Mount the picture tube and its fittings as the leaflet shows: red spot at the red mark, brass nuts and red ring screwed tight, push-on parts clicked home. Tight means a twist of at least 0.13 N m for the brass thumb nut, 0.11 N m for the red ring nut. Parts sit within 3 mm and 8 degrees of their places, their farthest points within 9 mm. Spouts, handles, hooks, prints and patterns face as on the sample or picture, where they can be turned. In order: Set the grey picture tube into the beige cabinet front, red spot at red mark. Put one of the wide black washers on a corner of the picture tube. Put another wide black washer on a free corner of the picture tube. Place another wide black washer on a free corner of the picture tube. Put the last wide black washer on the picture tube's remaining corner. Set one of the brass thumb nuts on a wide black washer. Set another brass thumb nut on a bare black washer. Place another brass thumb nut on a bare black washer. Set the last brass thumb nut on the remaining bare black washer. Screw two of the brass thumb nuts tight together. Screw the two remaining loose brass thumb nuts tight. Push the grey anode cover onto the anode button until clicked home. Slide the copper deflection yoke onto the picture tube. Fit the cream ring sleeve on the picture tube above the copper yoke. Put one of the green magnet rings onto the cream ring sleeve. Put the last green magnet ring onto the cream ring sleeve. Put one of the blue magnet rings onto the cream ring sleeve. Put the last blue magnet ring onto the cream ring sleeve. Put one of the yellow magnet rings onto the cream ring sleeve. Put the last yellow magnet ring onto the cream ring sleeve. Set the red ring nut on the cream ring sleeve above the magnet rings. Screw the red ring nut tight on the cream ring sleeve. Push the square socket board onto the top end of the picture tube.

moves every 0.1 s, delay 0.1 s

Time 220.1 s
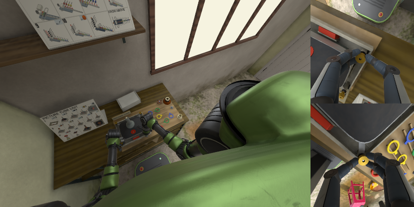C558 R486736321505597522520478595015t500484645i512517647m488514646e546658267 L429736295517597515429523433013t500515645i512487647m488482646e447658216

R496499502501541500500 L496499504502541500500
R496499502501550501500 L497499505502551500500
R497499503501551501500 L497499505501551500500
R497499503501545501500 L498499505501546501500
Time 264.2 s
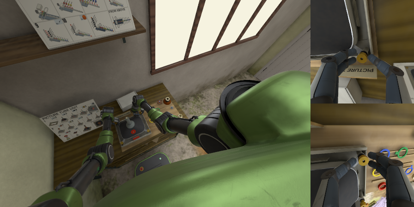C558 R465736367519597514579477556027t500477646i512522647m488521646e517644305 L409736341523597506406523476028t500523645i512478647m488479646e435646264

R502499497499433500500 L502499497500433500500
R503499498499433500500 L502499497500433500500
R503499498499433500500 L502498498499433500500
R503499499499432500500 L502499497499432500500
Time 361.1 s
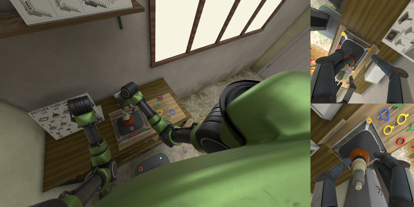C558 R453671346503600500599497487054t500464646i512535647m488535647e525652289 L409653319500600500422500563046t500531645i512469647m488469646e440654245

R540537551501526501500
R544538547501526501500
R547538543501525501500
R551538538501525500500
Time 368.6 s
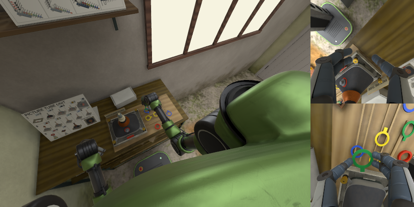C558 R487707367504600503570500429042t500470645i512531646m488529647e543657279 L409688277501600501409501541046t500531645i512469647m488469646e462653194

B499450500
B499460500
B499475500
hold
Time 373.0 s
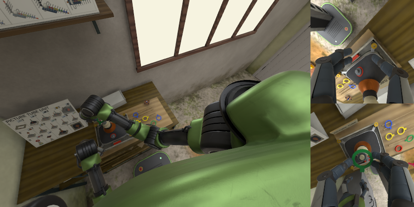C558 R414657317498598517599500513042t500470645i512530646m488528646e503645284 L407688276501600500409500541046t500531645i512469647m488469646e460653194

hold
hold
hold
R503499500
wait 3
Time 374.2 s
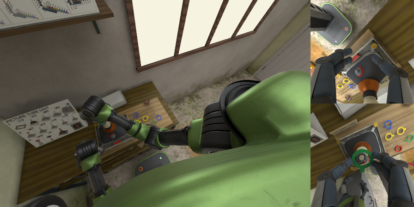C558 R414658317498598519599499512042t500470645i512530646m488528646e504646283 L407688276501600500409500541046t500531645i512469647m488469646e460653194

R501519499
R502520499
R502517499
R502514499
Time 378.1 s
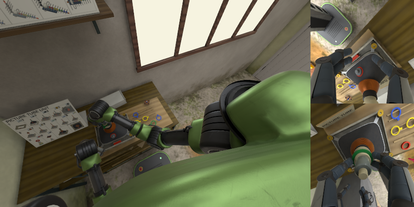C558 R414676317501600507599498512042t500470645i512530646m488528646e506647284 L407688276501600500409500541046t500531645i512469647m488469646e460653194

R502510500
hold
hold
R501500499
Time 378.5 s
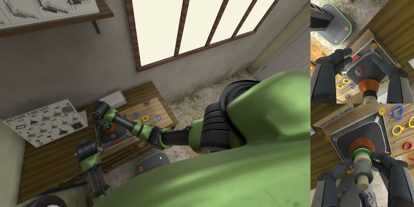C558 R414679317501600507599498512042t500470645i512530646m488528646e507647284 L407688276501600500409500541046t500531645i512469647m488469646e460653194

hold
hold
hold
Rt500508499i500493499m500494499
Rt500503500i500498500m500498500
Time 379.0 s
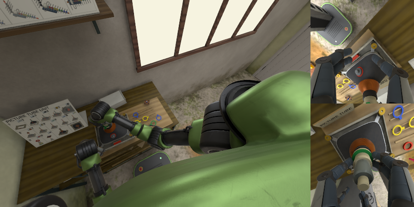C558 R414679317501600507599498512042t500470645i512530646m488528646e507647284 L407688276501600500409500541046t500531645i512469647m488469646e460653194

Rt500499500i500501500m500501500
Rt500498500i500502500m500502500
Rt500497500i500503500m500503500
Ri500503500m500503500
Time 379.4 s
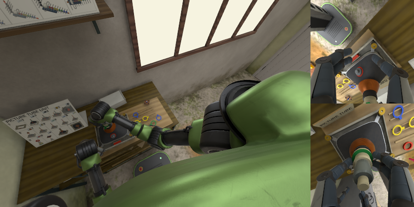C558 R414679317501600507599498512046t500468646i512532647m488530646e507647284 L407688276501600500409500541046t500531645i512469647m488469646e460653194

Rt500498500i500502500m500503500
hold
Rm500502500
Rt500499500
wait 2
R501491499
R502483501
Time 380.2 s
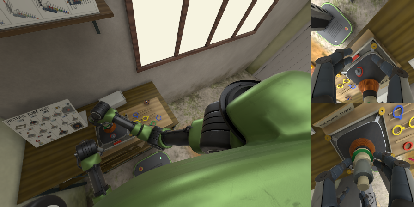C558 R414679317501600507599498512052t500465646i512534647m488534646e507647284 L407688276501600500409500541046t500531645i512469647m488469646e460653194

R506477511500501501500
R512478523501503501500
R526492532501505502500
R540508535502507503500
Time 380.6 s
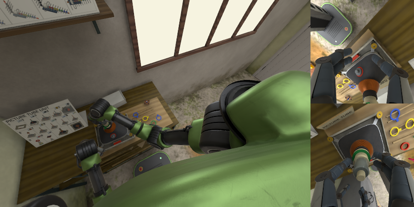C558 R415673320500600507599499511052t500465646i512534647m488534646e507647285 L407688276501600500409500541046t500531645i512469647m488469646e460653194

R553522532502508503500
R559527526502508503500
R562529521503507503500
R563530517503507503500
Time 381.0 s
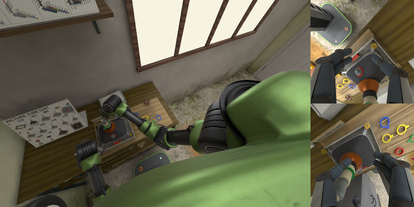C558 R431679331498600509600502502052t500465646i512534647m488534646e522653283 L407688276501600500409501541046t500531645i512469647m488469646e460653194

R563531515503507503500
R563531513502507503500
R564531512502507502500
R564530511503507502500
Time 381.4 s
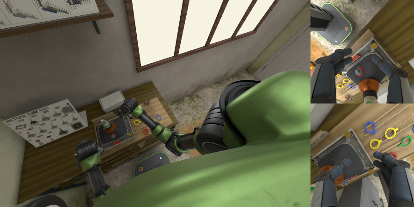C558 R451689336495599512600506494052t500465646i512534647m488534646e538657275 L407688276501600500409500541046t500531645i512469647m488469646e460653194

R565531510503507502500
R564531509503506502500
R565531507503506502500
R564530504503506502500
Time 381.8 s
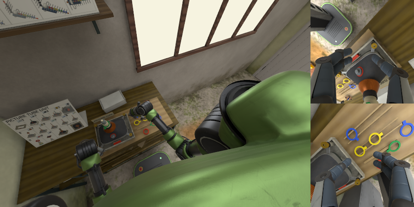C558 R471699340493599515599509487052t500465646i512534647m488534646e550657263 L407688276501600500409500541046t500531645i512469647m488469646e460653194

R564530498503505503500
R562529492503504502500
R554530483503502502500
R542531478
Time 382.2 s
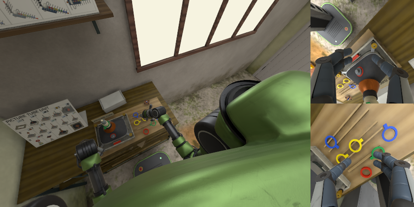C558 R489707340491598518598512483052t500465646i512534647m488534646e556656252 L407688276501600500409500541046t500531645i512469647m488469646e460653194

R525529482502500501500
R512524490
R504516497
R501509500
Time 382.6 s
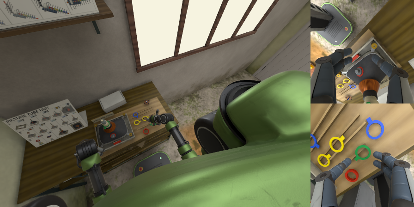C558 R499717335490597521597514482052t500465646i512534647m488534646e558653243 L407688277501600500409500541046t500531645i512469647m488469646e460653194

hold
hold
hold
R500500499
hold
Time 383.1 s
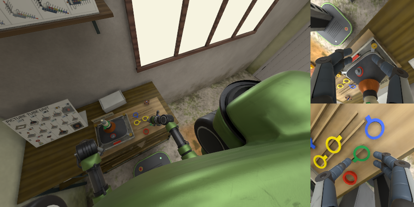C558 R500719334490597521597514482052t500465646i512534647m488534646e558653242 L407688276501600500409500541046t500531645i512469647m488469646e460653194

hold
hold
hold
R499500500
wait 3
R499507502499499501500t500504500i500496500m500496500
R498514504497499502500t500505500i500495500
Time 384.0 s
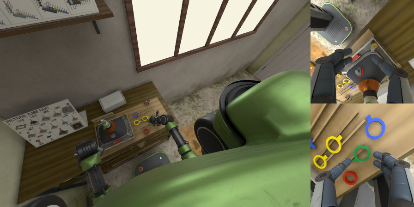C558 R499720335490597521598514483051t500466646i512533647m488533646e558654243 L407688276501600500409500541046t500531645i512469647m488469646e460653194

R498518505t500501500i500499500m500499500
R499517505t500505499i500496499m500496500
R500512502t500502499i500498499m500499500
R500506501t500506499i500495500m500496500
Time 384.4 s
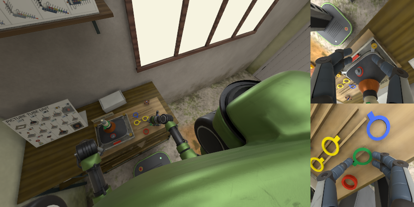C558 R499725336488598518597515483042t500470645i512529646m488529646e556654246 L407688276501600500409500541046t500531645i512469647m488469646e460653194

Rt500499500i500500501m500499500
Rt500499501
Rm500500501
hold
Rt500505500i500494500m500496501
hold
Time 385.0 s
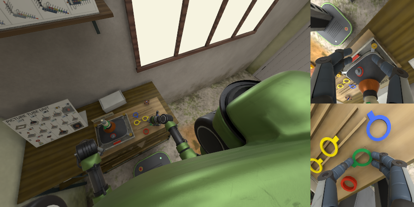C558 R499725336488598518597515483042t500470646i512529647m488529646e556655246 L407688277501600500409500541046t500531645i512469647m488469646e460653194

Rt500505500i500494500m500495500
Rt500505500i500494500m500495500
Rt500505500i500494500m500494500
Rt500505500i500493499m500495500
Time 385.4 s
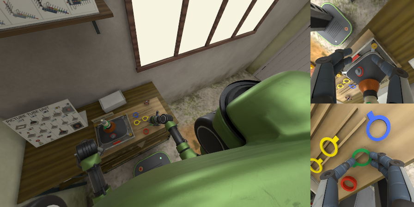C558 R499725336488598518597515483032t500476646i512525648m488525647e556655246 L407688277500600500409500541046t500531645i512469647m488469646e460653194

Rt500501500i500492499m500499500
hold
Rt500505498i500494498m500496499
Rt500510497i500491497m500493498
Rt500514495i500488496m500490497
Rt500513496
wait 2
R500496499
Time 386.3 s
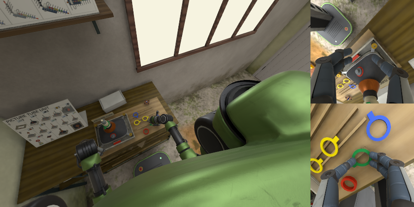C558 R499725336488598518597515483031t500476646i512524647m488524647e556655246 L407688277500600500409500541046t500531645i512469647m488469646e460653194

R501490498
R501482499
R500476503499498499500
R496476518497495498500
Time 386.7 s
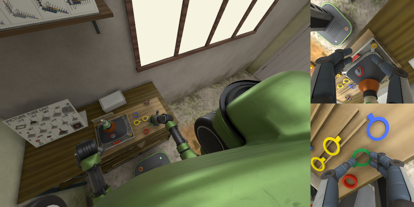C558 R499722336488598518597515483031t500476646i512524647m488524647e556654245 L407688276501600500409500541046t500531645i512469647m488469646e460653194

R490480535495492496500
R485485552493489495500
R482490561492487494500
R481492566492486493500
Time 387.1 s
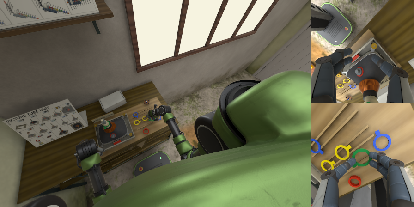C558 R496716347491599512599510491031t500476646i512524647m488524647e551657256 L407688277500600500409500541046t500531645i512469647m488469646e460653194

R481494565493486493500
R482500559494487493500
R485508549495488494500
R490514532496492496500
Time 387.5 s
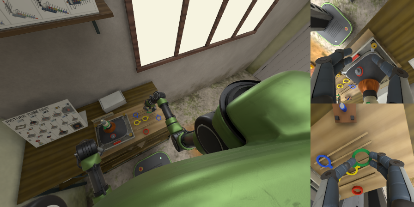C558 R490716369498600502600502507031t500476646i512524647m488524647e539655288 L407688276501600500409500541046t500531645i512469647m488469646e460653193

R495515517
R498512506
hold
R500503500
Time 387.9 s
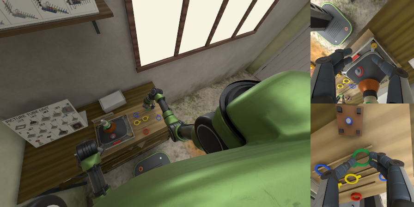C558 R488720373500600500599500511031t500476646i512524647m488524647e536653295 L407688276501600500409500541046t500531645i512469647m488469646e460653193

hold
hold
R500500499
hold
hold
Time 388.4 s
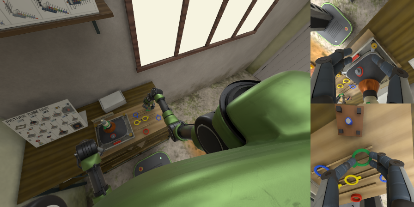C558 R488721373500600500599500511031t500476646i512524647m488524647e536653295 L407688276501600500409500541046t500531645i512469647m488469646e460653193

hold
hold
R501499499
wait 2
R501504499
R501509499
R501511499
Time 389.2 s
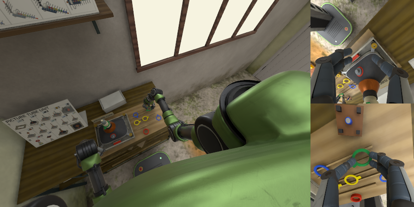C558 R488721373500600500599500511031t500476646i512524647m488524647e536653295 L407688276501600500409500541046t500531645i512469647m488469646e460653193

R501510499
hold
R501502499501501500500
hold
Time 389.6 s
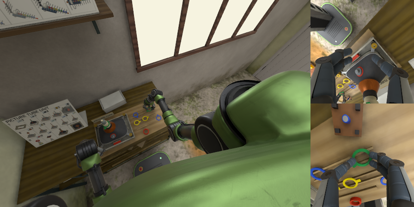C558 R489724373500600500599500511031t500476646i512524647m488524647e536653295 L407688276501600500409500541046t500531645i512469647m488469646e460653193

R500500499
R500500499500500500500
hold
hold
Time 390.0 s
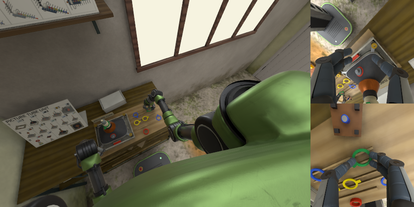C558 R489724373500600500599500510031t500476646i512524647m488524647e536653295 L407688276501600500409500541046t500531645i512469647m488469646e460653194

Rt500511496i500490497m500492497
Rt500502499i500498499m500499499
Rt500491500i500507500m500508500
Rt500488500i500511499m500511500
Rt500488500
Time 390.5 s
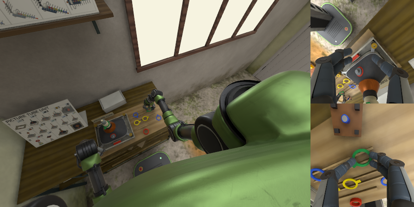C558 R489725373500600500599500510033t500475645i512525647m488525647e536653295 L407688276501600500409500541046t500531645i512469647m488469646e460653194

Rt500494500
Ri500502500
hold
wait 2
R500496500500504500500
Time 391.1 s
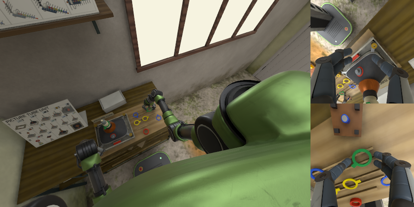C558 R489725373500600500599500510054t500464645i512535646m488535647e536653295 L407688276501600500409500541046t500531645i512469647m488469646e460653194

R500494500500510500500
R500494499500520500500
R500496499500530500500
R500498499500536500500
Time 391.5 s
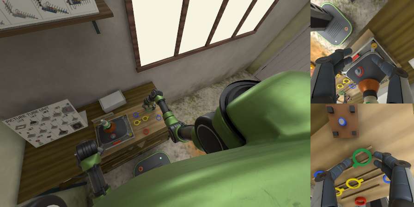C558 R489723373500600500600500497054t500464645i512535647m488535647e537653294 L407688276501600500409500541046t500531645i512469647m488469646e460653193

R500499499500539500500
R499499499501539500500
R500499499501538500500
R499499499501537500500
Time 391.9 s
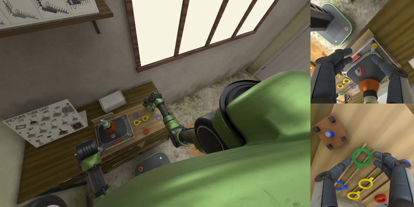C558 R489723373501600500588499452054t500464645i512535647m488535647e538655286 L407688276501600500409500541046t500531645i512469647m488469646e460653194

R499499499501534501500
R499501500501528501500
R499503500501520501500
R500506499
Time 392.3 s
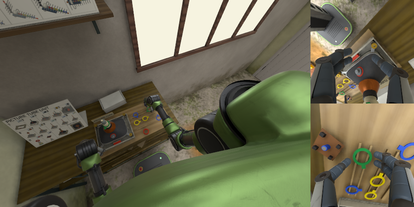C558 R488723373500600500569500427054t500464645i512535647m488535647e539656284 L407688276501600500409500541046t500531645i512469647m488469646e460653194

R501508499500505500500
R501508499
R501507499
hold
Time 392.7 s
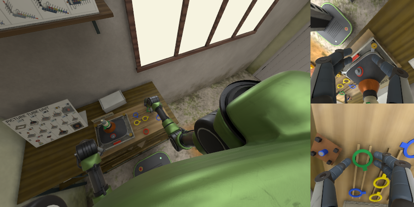C558 R488726373500600500564500423054t500464645i512535647m488535647e538656283 L407688276501600500409500541046t500531645i512469647m488469646e460653194

R500503499
R500501499
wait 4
R500499499t500505500i500495500m500495500
hold
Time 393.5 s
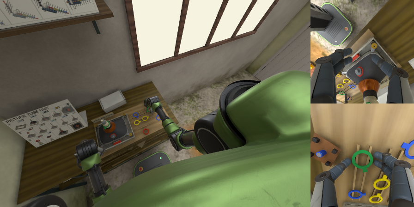C558 R488727373500600500564500423054t500464645i512535647m488535647e538656284 L407688276501600500409500541046t500531645i512469647m488469646e460653194

Rt500505500i500495500m500495500
Rt500505500i500495500m500495500
Rt500500499i500499500m500495500
Rt500503499i500498499m500498499
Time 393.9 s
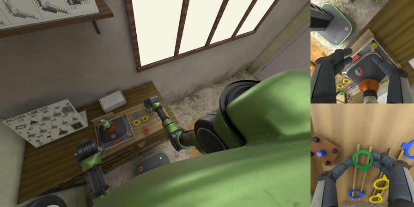C558 R488727373500600500564500423045t500469646i512530647m488531647e538656284 L407688276501600500409500541046t500531645i512469647m488469646e460653194

R501499499t500508498i500495499m500495499
Rt500512497i500492498m500493498
R501494499m500492498
R500487499t500511498i500491498m500491498
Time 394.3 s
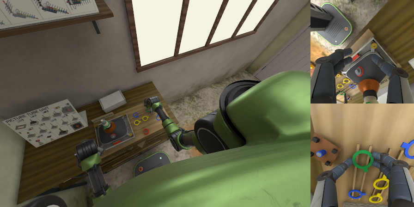C558 R488727373500600500564500423043t500470645i512530646m488531646e538656284 L407688276501600500409500541046t500531645i512469647m488469646e460653194

R498475495500498500500t500510498
R494464487500494499500
R488457476501487499500
R481456464502480498500
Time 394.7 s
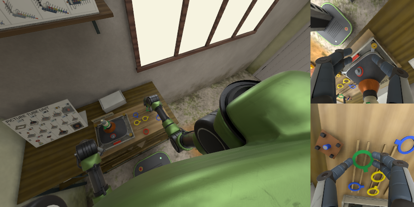C558 R487717370500600500568500426043t500470645i512530646m488531646e539656281 L407688276501600500409500541046t500531645i512469647m488469646e460653193

R475458454502474498500
R471459450502471498500
R468459450502470499500
R467459451502470499500
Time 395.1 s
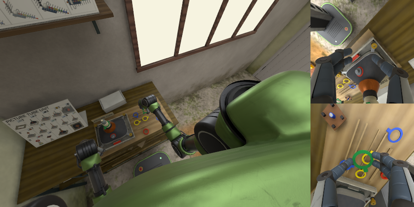C558 R479705358502600503584500446043t500470645i512530646m488531646e541657276 L407688276501600500409500541046t500531645i512469647m488469646e460653194

R465459453502469499500
R463459454502469499500
R461458456502469499500
R458458458502469500500
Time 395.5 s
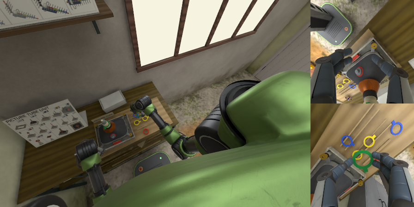C558 R468692343502600507597500477043t500470645i512530646m488531646e541657273 L407688276501600500409500541046t500531645i512469647m488469646e460653194

R456457462502470500500
R454458464502470500500
R452457467502471501500
R451458470502471501500
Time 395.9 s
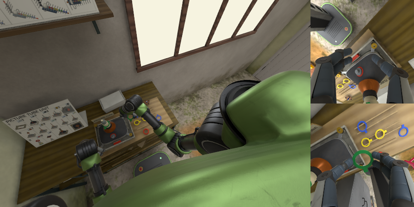C558 R453679331499599510599499511043t500470645i512530646m488531646e535656277 L407688276501600500409500541046t500531645i512469647m488469646e460653194

R449458473502472501500
R448459475502473501500
R447459477502473502500
R446459479502474502500
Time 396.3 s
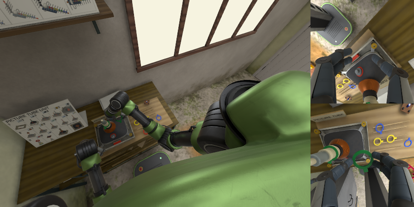C558 R434664322495599512590499544043t500470645i512530646m488531646e518651285 L407688276501600500409500541046t500531645i512469647m488469646e460653194

R447463482502475502500
R449471485502477502500
R458484489502482502500
R472498494501489502500
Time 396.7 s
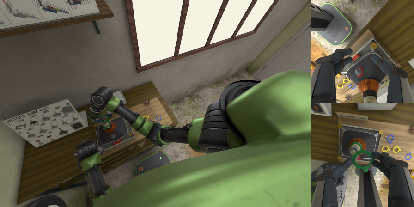C558 R418654317490599513575499566043t500470645i512530646m488531646e503644289 L407688276501600500409500541046t500531645i512469647m488469646e460653194

R486506498
R496507500500498501500
R500505500
hold
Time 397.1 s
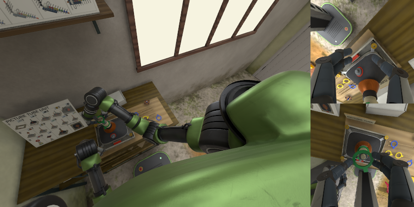C558 R414656317488599513572500569043t500470645i512530646m488531646e501643289 L407688276501600500409500541046t500531645i512469647m488469646e460653194

hold
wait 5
R502499500
hold
hold
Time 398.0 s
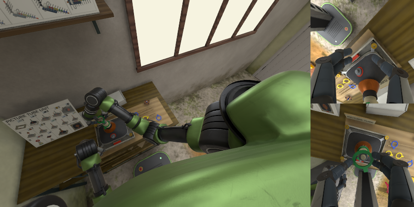C558 R414657317488598513572500569043t500470645i512530646m488531646e502643289 L407688276501600500409500541046t500531645i512469647m488469646e460653194

R503504499502501500500
R503509499503503501500
R503515499503503501500
R502517499
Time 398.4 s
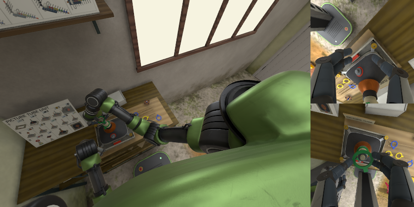C558 R414658317488598515573499568043t500470645i512530646m488531646e502644289 L407688276501600500409500541046t500531645i512469647m488469646e460653194

R502519499
R501519500501500500500
R502517500
R502514499
